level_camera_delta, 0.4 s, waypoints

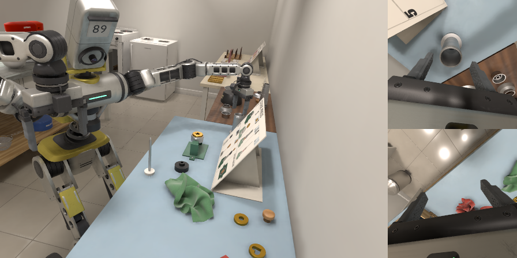R -293 318 566, 0 100 0, 62 0 78, 110. L 282 477 1290, 0 100 0, -48 0 88, 76. Base. Camera 633, 4 43 90, 100 -9 0

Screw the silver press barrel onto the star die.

R500500500 L504570498500500500500 B500500500
